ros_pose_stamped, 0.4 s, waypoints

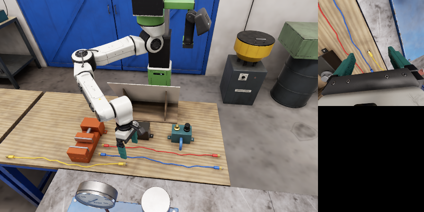R 835 -40 174, 19 8 -98, 95 -26 17, 94. Base. Camera 1309 155 900, -73 -9 -68, -11 99 -1
pose: {position: {x: 0.8349, y: -0.0402, z: 0.1745}, orientation: {x: 0.786, y: 0.610, z: 0.099, w: 0.029}}
gripper: {position: 0.0940}
base: {forward: 0.0000, left: 0.0000, turn_left: 0.000}

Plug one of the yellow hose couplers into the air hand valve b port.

pose: {position: {x: 0.8272, y: -0.1027, z: 0.1349}, orientation: {x: 0.680, y: 0.732, z: -0.026, w: 0.026}}
base: {forward: 0.0001, left: -0.0001, turn_left: 0.000}
